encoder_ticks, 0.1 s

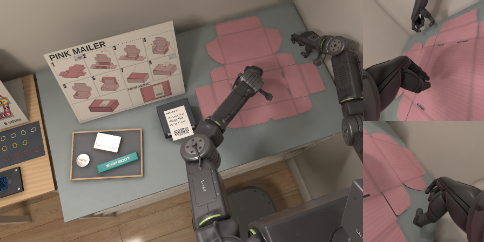R joints 35 23 4 56 43 -57 -40, 650 -372 845, 14 4 -99, 95 29 14, 27, tips 13 12 91, 13 67 92, 5 36 62, -8 33 55, -18 32 50. L joints 57 -3 -75 58 43 -48 17, 567 -143 848, 0 0 -100, -71 71 0, 3, tips 13 -29 105, 18 -44 106, 4 -46 105, -10 -45 102, -23 -45 92. Torso joints 772. Base. Camera 202 270 1888, 28 -10 -95, -32 -95 0
2444,2306,2094,2687,2540,1404,1593,27,13,12,91,13,67,92,5,36,62,-8,33,55,-18,32,50,2693,2017,1192,2703,2542,1498,2241,3,13,-29,105,18,-44,106,4,-46,105,-10,-45,102,-23,-45,92,772,0,0,2048

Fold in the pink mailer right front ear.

2443,2306,2094,2685,2540,1406,1591,27,13,12,91,13,67,92,5,37,63,-8,34,56,-18,32,50,2692,2017,1191,2702,2542,1499,2241,0,13,-34,105,17,-42,106,4,-42,105,-10,-42,102,-23,-44,92,772,0,0,2048
